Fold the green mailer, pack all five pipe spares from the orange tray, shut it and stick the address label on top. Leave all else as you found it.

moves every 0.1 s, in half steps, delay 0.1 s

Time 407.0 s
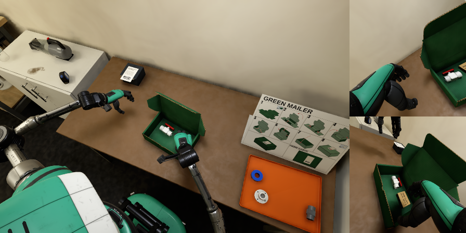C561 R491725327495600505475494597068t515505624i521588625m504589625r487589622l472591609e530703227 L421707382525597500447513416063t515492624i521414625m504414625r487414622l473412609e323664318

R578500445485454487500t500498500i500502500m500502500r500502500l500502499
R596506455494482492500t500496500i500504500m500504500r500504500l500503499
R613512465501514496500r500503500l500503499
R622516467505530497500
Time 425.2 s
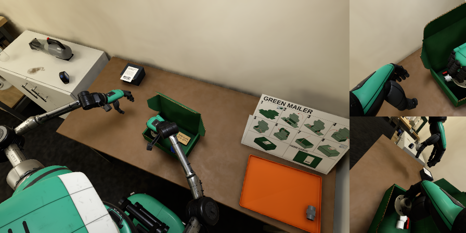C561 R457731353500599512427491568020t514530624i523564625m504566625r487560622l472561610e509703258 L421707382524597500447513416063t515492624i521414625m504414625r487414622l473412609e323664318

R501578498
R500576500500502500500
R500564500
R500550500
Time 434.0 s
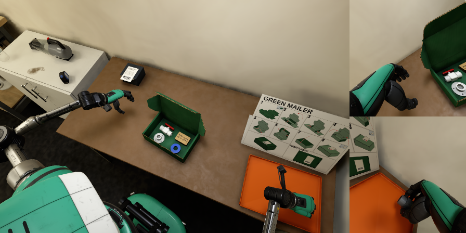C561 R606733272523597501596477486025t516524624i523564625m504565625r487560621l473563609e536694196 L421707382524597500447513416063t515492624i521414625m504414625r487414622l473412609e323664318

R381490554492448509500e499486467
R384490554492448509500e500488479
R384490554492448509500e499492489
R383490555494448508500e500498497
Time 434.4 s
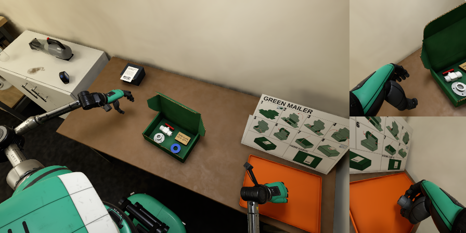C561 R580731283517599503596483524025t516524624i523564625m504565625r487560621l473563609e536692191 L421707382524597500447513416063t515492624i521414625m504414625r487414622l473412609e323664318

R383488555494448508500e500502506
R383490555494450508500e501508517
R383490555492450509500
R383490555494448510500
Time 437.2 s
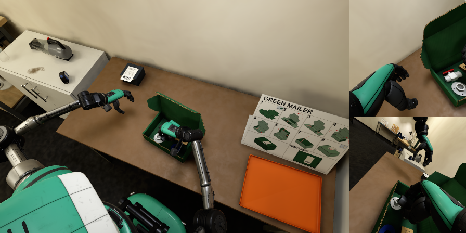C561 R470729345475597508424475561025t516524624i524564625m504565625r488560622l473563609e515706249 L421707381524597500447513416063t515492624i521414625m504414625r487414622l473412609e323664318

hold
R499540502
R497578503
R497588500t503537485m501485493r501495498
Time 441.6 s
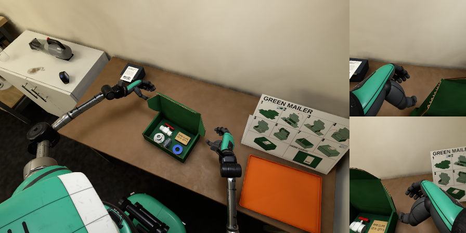C561 R530712339453567557573494568052t515513624i521580625m504580625r487581621l473583609e526711215 L450711402576562482475501403052t515487624i521419625m504420625r487419622l473417609e343685331

R524494536509536518500
R502496538504518508500e487508537
R487496531
hold
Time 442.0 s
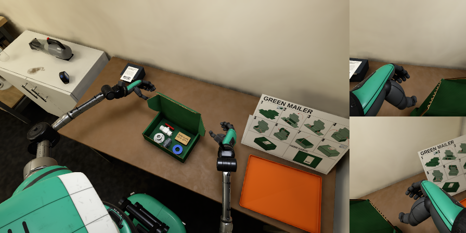C561 R532711347457561566584499555052t515513624i521580625m504580625r487581621l473583609e523713222 L450711402576562482476501403052t515487624i521419625m504420625r487419622l473417609e343686331

hold
R500498500
hold
hold
hold
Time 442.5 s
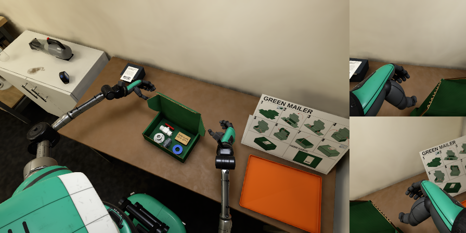C561 R531711348457562566584499555052t515513624i521580625m504580625r487581621l473583609e523713223 L450711402576562482475501403052t515487624i521419625m504420625r487419622l473417609e343686331

L500500500
L502500501
hold
L500500500
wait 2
R486500498500494500500 L504498495
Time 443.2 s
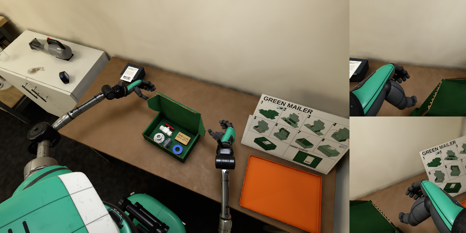C561 R531711347457562566584499555052t515513624i521580625m504580625r487581621l473583609e523713223 L450711402576562482475501403052t515487624i521419625m504420625r487419622l473417609e344686331

R470500498501488498500 L511498491
R459498502501480498500 L518498476501510498500
R454498505500472500500 L524496463500524497500
R451498514500468500500 L532498462500530500500
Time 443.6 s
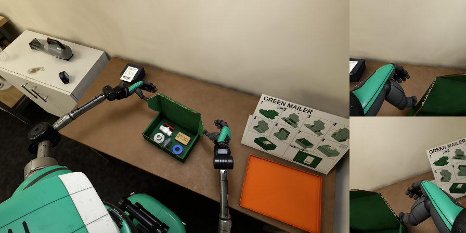C561 R522711348447562558573498568052t515513624i521580625m504580625r487581621l473583609e524713223 L455711396574561473465502406052t515487624i521419625m504420625r487419622l473417609e344687331

R455498522500468500500t500503500i500497500m500498500r500497500l500498500 L538498467500532500500t500497500i500503500m500503500r500503500l500502500e534510513
R460500532500468500500t500505500i500495500m500495500r500495500l500495500 L545498475500532500500t500495500i500505500m500505500r500505500l500504500
R466500534500472500500t500505500 L545500481500528500500m500505500r500505500l500504500
R468502528500482500500t501505500i500495500m500495500r500495500l500496500 L538502480500518500500t501496500i500505500m500505500r500505500l500504500
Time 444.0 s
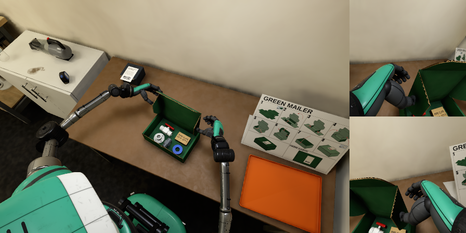C561 R513711354435562545556498583044t514517624i521575625m504576625r487576621l473578609e524709230 L463711391567561458446502416043t514483624i521424625m504425625r487424622l473421609e353690334

R473500519t501504500i500495500m500496500r500495500l500496500 L531502479t501496500i500504500m500505500r500506500l500504500
R475500518t501504500i500495500m500496500r500495500l500495500 L527500484t502496500i500504500m500505500r500506500l500504500
R480500520t501504500i500495500m500496500r500495500l500495500 L527500489t502502500i500504500m500505500r500506500l500504500
R487502518t501500500i500495500m500496500r500496500l500495500 L524502494i500504500m500505500r500506500l500504500
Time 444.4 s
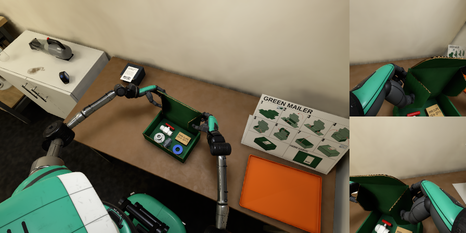C561 R508711358435562544555498584033t513522624i521569625m504571625r487570621l472572609e522709235 L469711388566562457444502417036t513481624i521429625m504431625r487431622l473426609e357691335

R490504515t502498500i500495500m500496500r500495500l500495500 L518504497i500504500m500505500r500506500l500504500
R491504514i500495500m500496500r500496500l500495500 L515504497i500504500m500505500r500506500l500505500
R491504511i500501500m500496500r500496500l500495500 L513504498i500504500m500505500r500506500l500505500
R495504506m500496500r500496500l500495500 L508504499i500504500m500505500r500506500l500505500
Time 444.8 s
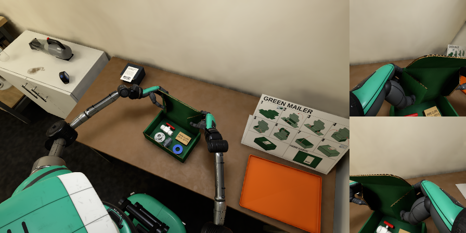C561 R507712360435562544555498583033t514519624i521567626m504566625r487565621l472566609e520709237 L472712387566562457444502417033t514484624i521434625m504438625r487439622l473432609e359691336

R497502503m500496500r500496500l500495500 L504502498i500504500m500505500r500506500l500505500
Rm500496500r500496500l500495500 Li500504500m500505500r500506500l500505500
R499500502t501508499i499496499m500499499r500498500l500499500 Li500504500m500505500r500506499l500505500
Rt502524495i499488497m500496498 Li500504500m500505500r500502499l500505500
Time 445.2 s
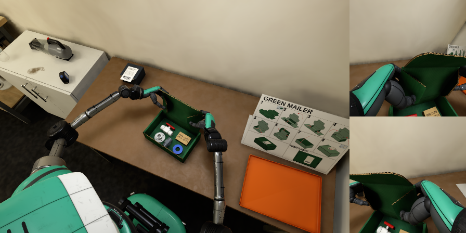C561 R507712361435562544555498583031t515519624i521567625m504563625r487561621l472561609e520709238 L472712387566562457445502417029t514484624i521439625m504442626r487445622l473437609e360692336

R497500500t504537488i499482494m500493497 L503502500i500504500m500500499l500505500
R497500500t504536486i499481493m500490496 Li500505500m500499499l500505500
R497500497503500500500t503524489i499480492m500487495r500499500l500499500 L498500496503500497500i500505500l500505500
R489502482518500489500t501512496i500482494m500493498r500495500l500495500 L487502481518500489500i500505500l500505500
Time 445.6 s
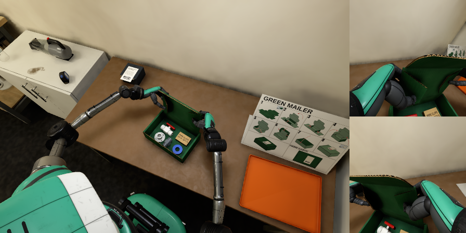C561 R506712361435561545555498583002t516541620i519559623m504558623r487561621l472562609e520710237 L472712387567561458444503417027t515485624i521443626m504443625r487445621l473444609e359692336

R479506466535500477500t500508498i501484495m501494499 L477506465533500476500t501488500i500504499m500501500l500502500
R472510455543502471500t501513495i501483494m501494498 L472508453541500470500t502473495i500511495m500505498r501502499
R469516456543502471500t500519491i499483492m501494497 L473512451544500469500t503460487i499519490m501509496r501504498
R471522460543500471500t500523489i498482492m500493497 L478516455543502471500t503464486i499521489m501509496
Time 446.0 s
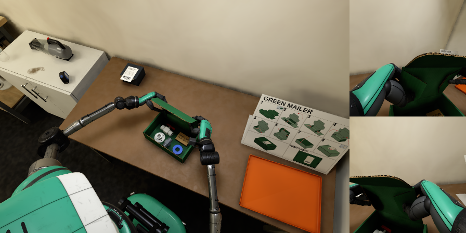C561 R501713353447557563552464577002t517539621i522557624m504555623r487556621l472558609e517719223 L467713379578557475448536422004t516466622i521448624m504447623r488447620l473446609e347697327

R477526462543500471500i498482491 L480520459541502470500t502473488i498523488m501510496l500501500
R479534463543500471500t501524489i500478490m500489496r500496500l500496500 L480526462543502468500i498526488m500510497l500505500
R479540466543500471500i503477489m501488495 L479534463544500469500
R481546470543500471500t501524489 L480542468543500471500i498526487m500510496
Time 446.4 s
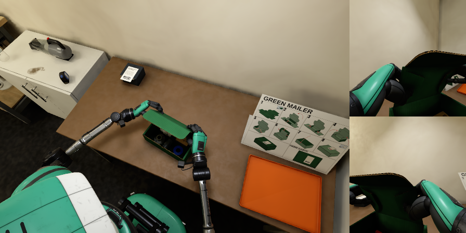C561 R496718345459542581538427557002t516539621i520556624m504555624r487554622l472554609e513723210 L462718371590543493461572443002t516466622i521449625m504450624r488449620l473450610e350721306

R484544476539500473500t500519492i500483493m501491496r501496498 L484544473539500473500t501480493i498519491m500507497l500501500
R490528487521500484500t500508497i499495498m500497498r500499499l500501500 L490528487523500482500t500492498i499506498m500502499l500499500
R501508498504500498500t500501499i499502500m499501500r500501500l500502500 L497512500504500495500t500499500i500498500m500499500r500499500l500498500
R506498505493500505500t501500499i500503500m500502500r500502500l500502500 L499502507493500505500t500500499i500498500m500498500r500498500l500497500
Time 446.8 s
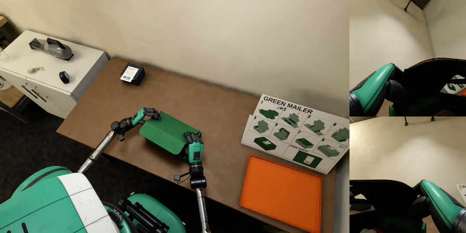C561 R494722342462534586531417547004t516537622i519557624m503556624r487555622l472555610e512724207 L460722369594534498469583453004t516467623i521448626m504449624r488449619l473450609e360731292

R510494503490500505500t500499500i500503500m500502500r500502500l500503500 L495498512491500508500t500501499i500498499m500498499r500497500l500496500
R524492494488500508500t500499500i500502500m500502500r500502499l500503500 L483494523488500508500t500502499i499499499m500498499r500497500l500496500e466480531
R540490487487500510500t499495500i500506500m500507499r500508500l500507500 L472490534487500510500t499504500i499494499m501494499r500492500l500493500
R547488482484500510500t499486501i501513500m500514499r500515499l500517500 L465488538485500511500t499511501i500484499m501489499r500490501l500484500
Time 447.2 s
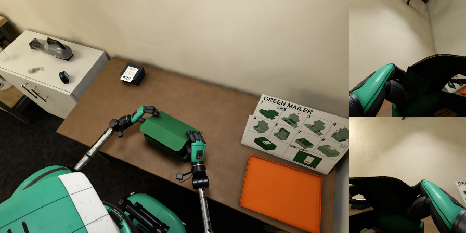C561 R499721341460539583536423553014t516533622i519562625m503561625r487560622l472560610e516721205 L457721373592539495464577446014t516472623i521442625m504443624r488444620l473444609e353727298

R548486480484500510500t499478502i502521500m501521499r501520499l500516500 L465488538485500511500t499518502i499477499m501482500r500485502l499479500
R547488479485500511500t499477502i503524499m501521500r501518499l500518500 L465488536484500510500t499520501i500478499m500480501r500483502l499478500
R544480482487500510500t500488501i503520498m501511500r500512500l501511499 L471490538487502512500t500501500i500499500m499495501r499494501l500495499
R530444483490500505500i501504500m500503501r500505500l501508499 L492498553501510517500t500499500i501502501m499497501r499494500l500497499
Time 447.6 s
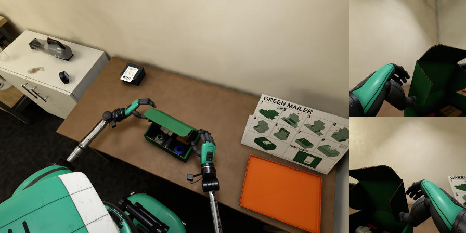C561 R509718337457545578541433562062t515510624i522589624m504584624r488582621l472581610e525713201 L450719381588546490458567439053t515489624i521420624m505424625r488426622l472422610e347720306

R513404485496500502500t500501500i499495501m500499501l501504500 L514502567519520521500t500503500i500498501m499494500r500491500l500494500
R504384485496500499500i499492502l500503500 L525504566528528526500t500512500i500488500m500486500r500486500l500486500
R503382487494500495500e526466501 L529504556531530529500t500516500i500484500m500483500r500484500l501487499
R499390489485502490500e532456514 L536508538532528527500t500517500i500484500m500483500r500484500l501489496
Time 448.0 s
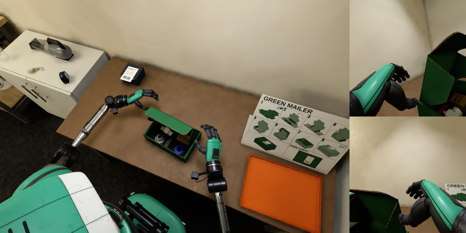C561 R511695334458549576541435564058t515511624i521584625m504583625r488583621l473586609e529707200 L454720394576563484436566460069t515497624i521413625m504413625r488413622l472410609e359712323

R494404495476504485500i500499500e535454533 L544510519532528527500t500513499i500487500m500486500r500487500l500490496
R484430507476504485500e525468550 L549512504531530529500t500506500i500492500r500491500
R466456521479504485500e511486567 L551512499531530529500t500501500l499493497
R441476542476504482500e498494601 L552512494532530527500t500499500
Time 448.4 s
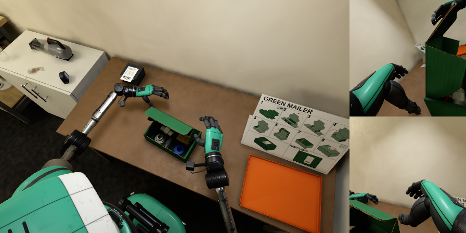C561 R508680335466565568537443573057t515511624i521583625m504583625r488583621l472586609e534700210 L463724396558580485418557491095t515509624i521399625m504399625r487399622l473400605e373703333

R416488560468506478500e486488637 L552510491534532528500
R398492568463508476500e473472658 L553508493534532528500t500499500
R392494569461508475500 L555506494531530529500
R392500569461508475500 L556508493531530529500
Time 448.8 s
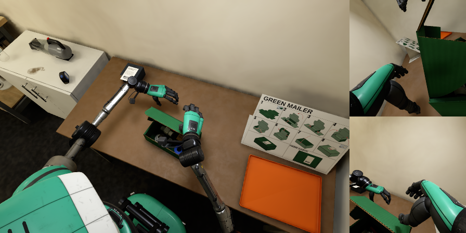C561 R489679348481585550532458585057t515511624i521583625m504583625r488583621l472586609e529694242 L474727395537593495410537523094t515508624i521399626m504399625r487399622l472399604e389692338

R400500562464506475500 L555504491531528526500
R436500538477504483500 L534500494520518517500
R477500512
hold
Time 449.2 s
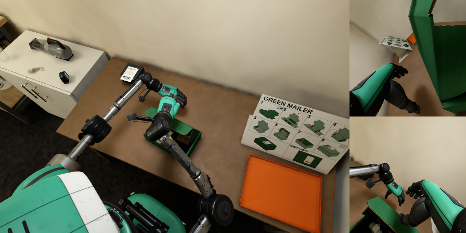C561 R475680356493594534530469590057t515511624i521583625m504583625r488583621l472586609e519685261 L481728394524597504411521540093t515507624i521399626m504399625r487399622l472399604e401685338

hold
hold
R500500500
R501516498500498500500 L500500500
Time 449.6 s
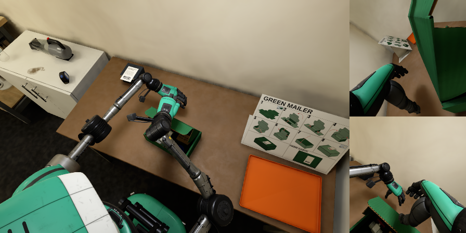C561 R475680356493594535531469590057t515511624i521583625m504583625r488583621l472586609e519685260 L481727394524597504410521539093t515507624i521399626m504399625r487399622l472399604e401685338

R506546492500496500500
R500560482500496500500
R487552468
R477544462e509524474 L503512490503500497500
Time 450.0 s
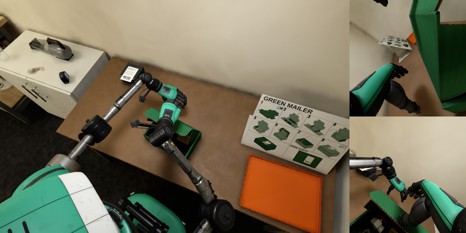C561 R474691351492593535529469591057t515511624i521583625m504583625r488583621l472586609e520692255 L481728394525597504411521539094t515507624i521399626m504399625r487399622l472399604e401685338

R475546461 L509536474509502492500
R477548465 L514554462513504488500
R479552469 L516558459513504485500
R482554475t501499501 L512554458513504485500e453556481
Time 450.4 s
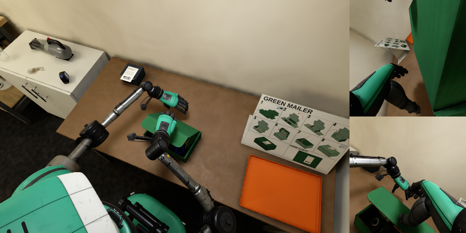C561 R470700345492594535528469591057t514511624i521583625m504583625r488583621l472586609e522698250 L484737388532594511413524543094t515507624i521399626m504399625r487399622l472399604e393697335

R485558477 L503546453513502485500
R490558484 L498532459509502489500
R492552491 L497514479
R500550500e501514483
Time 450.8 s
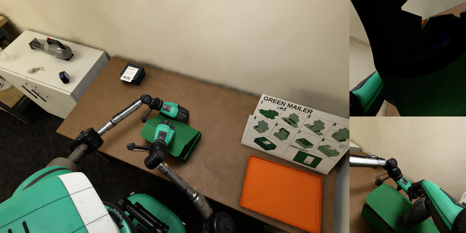C561 R467712341492594534528469591060t515508625i521583625m504583625r488583621l472586609e521704245 L485743381539590518415527546094t512508624i521399626m504399625r487399622l472399604e385704332

R506548508t500502500e502510486 Lt504500501
R511544515t499504500 Lt505500501
R515536523 Lt506499501
R519530530t499507499 Lt507497501
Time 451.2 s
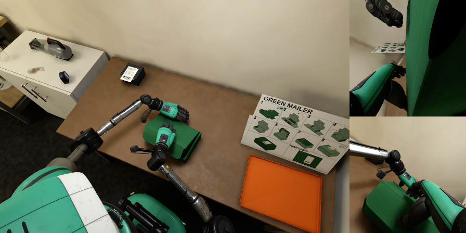C561 R469721343492594534528470591063t516505625i521583625m504583625r488583621l472586609e521706242 L484743381538591517416527546096t511510624i521399626m504399625r487399622l472399604e385704332

R521524531t498509499 Lt508497501
R516528521t498510499 Lt508497501
R505536507t498510500
R500534500t497510500 L500508497500498497500t507499501
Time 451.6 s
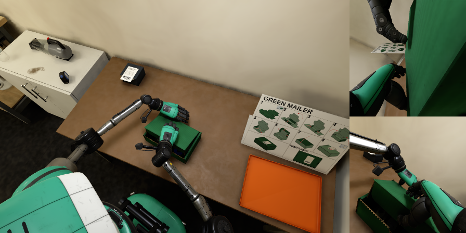C561 R471728347492594534528470591060t516508624i521583625m504583625r488583621l472586609e520707242 L485743381538591517416527547093t514507624i521399626m504399625r487399622l472399604e385704332

R500516500t497509500
R502508501t498510500m500498500
Rt498510500 L502510494t507498501
R503504503m500497500
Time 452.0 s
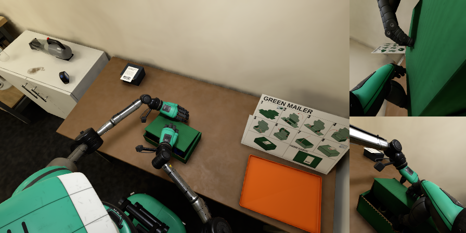C561 R471729346493593535528468591059t515510624i521583625m504585625r488583621l472586609e520708241 L484743381539591517416527547094t515508624i521399626m504399625r487399622l472399604e385704332

hold
Rm500496501 Lt507497501
hold
Lt500499500
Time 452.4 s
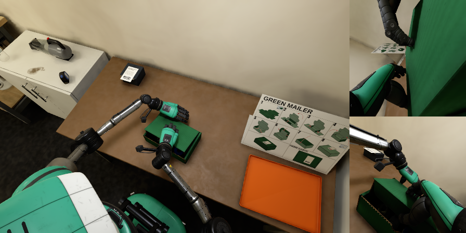C561 R471729346493593535528468590058t514511625i521583625m504584625r488583621l472586609e520708241 L484743381539591517416527547093t516507624i521399626m504399625r487399622l472399604e385704332

Lt499501500i501499500m501499500r500507500l500502501
Rm499496500 Lt500503499i502497499m501498500r500533494l501520506
Rt499507499i500499500 Lt502504499i502496499m502496500r502558468l505550496
Rm499495500 Lm502496500r503550451l507559469
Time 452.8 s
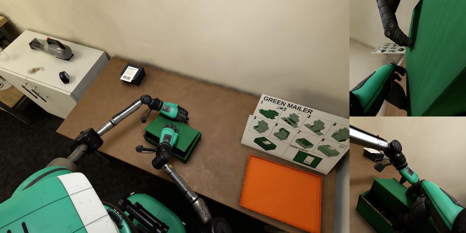C561 R471729346493593535528468590057t514511625i521583625m504584625r488583621l472586609e520708241 L485743381539591517416527547096t512510623i523398626m505397625r488436614l474423610e385704332

Lr502524453l505538451
Lt504501500
Rt500507500m500495500 Lt505501500l500500485
Rm500494500 Lr500500498l500499496
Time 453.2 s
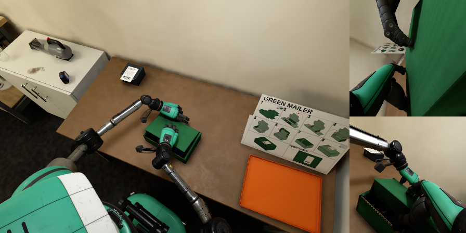C561 R471729346493593535528468590057t515511624i521583625m504584625r488583621l472586609e520708241 L485743381539591517416527546096t512512623i523395624m506394625r490460567l479462562e385704332

Lt506501500
Lt506501500
Lt506501500
hold
Lt505501500
Rm499494500
Lt505500500
Rm499493500
R501504498496504499500t500503500i500503500m500497500r500503500l500503500 Lt506500500
R496506486490510494500i500504500
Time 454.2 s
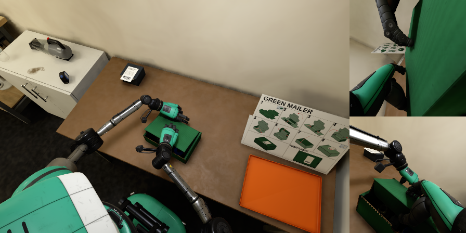C561 R471729346493593535528468590057t515511625i521583625m504584626r488584621l472586609e519708241 L485743381539591517416527546096t517512623i523395624m506394625r490460566l478461560e385704332

R492506478482514490500t500502500m499498500r500503500l500503500
R492506478475510495500t500499500i500504500m499498499r500504500l500503499e491488526 Lt503500499
R493506484472502505500t500498500i500503500r500504500 Lt502499499
R495508488471500510500t500497500i500504500m500497499r500504500l500502499
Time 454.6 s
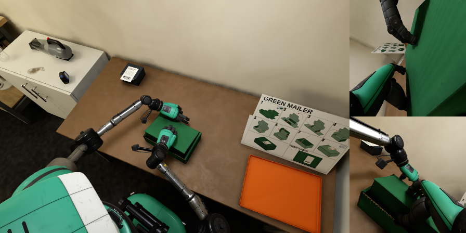C561 R470730342499597524533478592066t515508625i521588625m504590626r488588621l472590609e518707246 L485743380539591517416527546096t520512622i523395624m506394625r490460566l478461560e385704332

R493510489473500511500t500496500i500502500m500498500 L502490504t496491503i500504501m500504500
R494514495477500509500t500496500m500499500 L507442514t495485503i500509501m500509500
R497516497482500506500t500497500m500499500 L507402519500496494500t495485502i500512501m500512500
R497516497 L497404516494488485500i501511500m500512500
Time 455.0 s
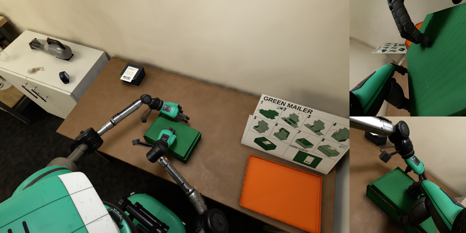C561 R469733340493600506534497594071t515504625i521591625m503589625r488591621l473589609e515706249 L486736382540590517416528546085t517501625i523402626m506401625r490460566l478461560e385701334

R498518496m500500501 L481430507490482478500t499494500i501510500m500512500
R498516499 L459454499488480474500t500491500i500510500m500512500
R503502500t500503500i500496500m500495500r500496500l500498500 L436470493488478471500t500487500i500511500m500512500
R509480502t500508500i500491500m501490500r500490500l500492500 L409486486486474467500i500511500m500512500
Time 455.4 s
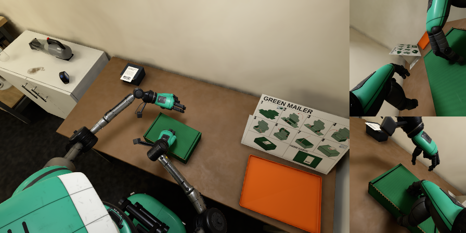C561 R468735339492600504534499594072t515503625i521591625m503589625r488591621l473589609e515707248 L480721383551584518416545532060t515491625i524415626m506416625r490460566l478461560e371705331

R525460505498492499500t500511500i500488500m500488500r500488500l499491500 L393492480483470462500t500491500i500511500m500512500e371538433
R549458504500470494500t500510500i500488500m500488500r500488500 L389494477482470459500t500491500m500505500
R568470503498452490500t500510500i500488500m500488500r500488500l499492499 L390494475482470459500t500498500i500506500m500505500
R580482505499446489500t500509500i500488500m500488500r500488500l500490500 L393496475482468459500t500497500i500504500m500503500
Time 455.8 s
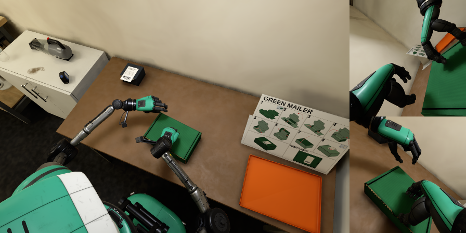C561 R476729340495600502520499598047t515515625i521577626m504575625r488577622l472579610e522701246 L458719379569569522428569509036t515478625i524428626m506428625r490460566l478461560e346713313

R581486506499444489500t500510500i500492500m500495500r500493500l500490500 L396500493486470464500t500496499i500504499m500503499r500500499l501500499
R580488508499444489500t500510500i500494500m500496500r500495500l500495500 L409512536491474479500t500499500i500501500m500501500
R578488511499444489500t500505499i500496499r500497500l500497500 L424522574495476493500t500497499i500502499m500502499
R578490513500444487500t500501500i500499500m500499500r500499500 L431526591495466496500t501491498i499504499m500504499r500500498l500499498e504506495
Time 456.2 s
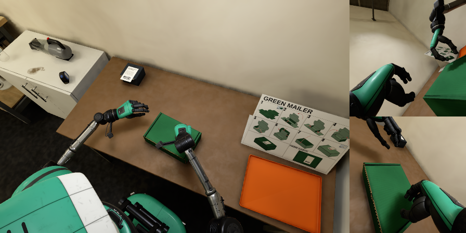C561 R493726341503600500479501598025t515526625i521566626m504567625r488567622l472568609e529695242 L438719382576556532444582489030t515476624i524431625m506431625r490460566l479461560e341720298

R566490512499452489500t500504499i500498500m500499500r500499500 L434524591495456496500t500499500i500499500m500500501r500500501l500499500
R537492505500472494500t501515496i500493498m500497498 L432524587496450499500i500498501m500499501r500500501l500500501
Rt500502500i500499500m500499500 L432522587496448499500
L435524586495448496500m500499500
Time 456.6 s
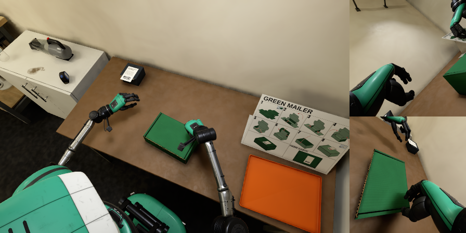C561 R504724343508600501452503588011t516536622i521561624m504564624r488565622l472567610e530692243 L421724404562556555454583467028t515474624i524431626m506432625r490460566l479461560e342721297

Ri500504501 L435522589495448496500
L435524589496448499500
L436522588496452499500
L441524581498462499500
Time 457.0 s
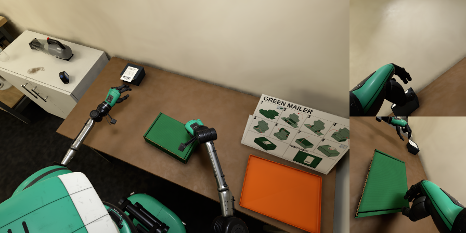C561 R504724344509600501453503588020t515529624i521565625m504565625r488565622l472567610e530692243 L408728421543557570469582452029t515475624i524431626m506431625r490460566l479461560e346722301

R501500498 L451526576500474500500e559514529
L475538560499486502500e580520526
L494540542e583518520
L503530518e552510510
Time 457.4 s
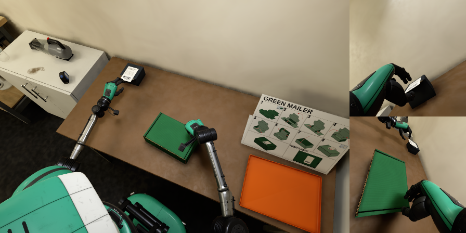C561 R504724343509600501453503588021t515529624i521565625m504565625r488565622l472567610e530692243 L400736437532557575478582447029t515475624i524431626m506431625r490460566l479461560e361725307

Le516502503
hold
L501500498
hold
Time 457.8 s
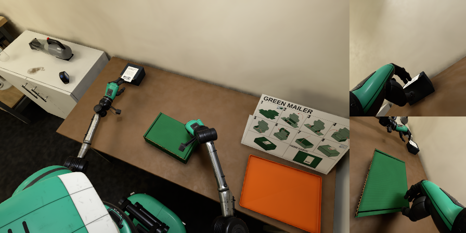C561 R504724343509600501453503588021t515529624i521565625m504565625r488565622l472567610e530692243 L400737438532557576478582447029t515475624i524431626m506431625r490460566l479461560e363725307

hold
hold
hold
L507500516t500496500i500505500m500504500
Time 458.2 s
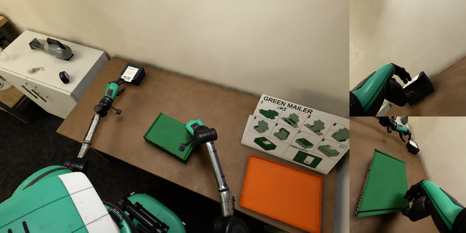C561 R504724343509600501453503588021t515529624i521565625m504565625r488565622l472567610e530692243 L400737438532557576478582447029t515475624i524431626m506431625r490460566l479461560e363725307

L514502533t500497499i500503499m500502499l500500499
L519502540t501491499i500505499m500504499r500500498l500500498
L517502538t500500501i500501500m500501500r501500500l501500500
L515500539t500496499i500503499m500503499r500500499l501500500
